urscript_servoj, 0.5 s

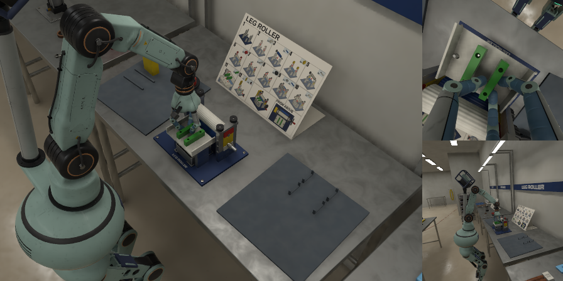R joints 2 6 122 -9 47 -86, 353 -45 977, -6 -12 -99, -1 99 -12, 23, tips 0 -21 146, 16 10 145, -16 10 146. Torso joints 257. Base. Camera -251 -875 2076, 43 50 -75, 76 -65 0
servoj([0.0382, 0.1106, 2.1242, -0.1622, 0.8155, -1.5019])
rq_move(214)
set_thumb([0.000, -0.021, 0.146])
set_index([0.016, 0.010, 0.145])
set_middle([-0.016, 0.010, 0.146])
set_torso([0.257])
set_base([0.000, 0.000, 0.0000])

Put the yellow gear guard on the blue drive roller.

servoj([0.0244, 0.0461, 2.0700, -0.1469, 0.9372, -1.4908])
rq_move(171)
set_thumb([0.000, -0.034, 0.147])
set_index([0.030, 0.018, 0.147])
set_middle([-0.030, 0.017, 0.147])
